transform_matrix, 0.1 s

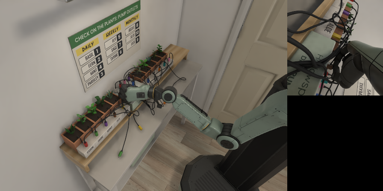R 413 -618 187, 6 -98 -21, 99 4 11, 0, tips 21 51 128, 27 63 131, 8 53 78, -13 50 70. Base. Camera 733 48 884, -39 -57 -72, -83 56 0
matrix: 0.095 0.993 0.065 0.413 0.212 0.043 -0.976 -0.618 -0.973 0.107 -0.207 0.187; gripper: 0.000; thumb: 0.021 0.051 0.128; index: 0.027 0.063 0.131; middle: 0.008 0.053 0.078; ring: -0.013 0.050 0.070
base: 0.000 0.000 0.000

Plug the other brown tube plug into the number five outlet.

matrix: 0.088 0.994 0.063 0.413 0.220 0.043 -0.975 -0.620 -0.972 0.099 -0.215 0.177; thumb: 0.023 0.055 0.127; index: 0.026 0.058 0.129; middle: 0.008 0.052 0.083; ring: -0.013 0.049 0.073
